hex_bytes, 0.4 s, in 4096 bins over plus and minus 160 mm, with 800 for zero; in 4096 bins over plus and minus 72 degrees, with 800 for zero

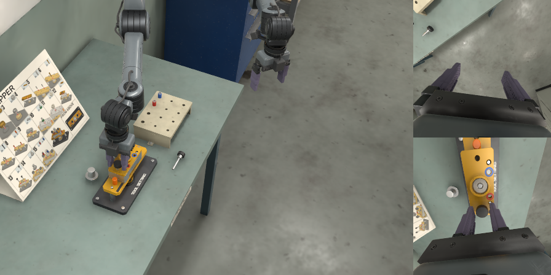R -161 1315 1147, -1 100 0, 96 1 -26, 34. L 298 1168 1405, 0 100 0, 88 0 47, 94. Base. Camera 1461, 6 72 70, 100 -8 0

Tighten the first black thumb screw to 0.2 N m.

8007FF8007F77FF318A28800800800800800800000800800800
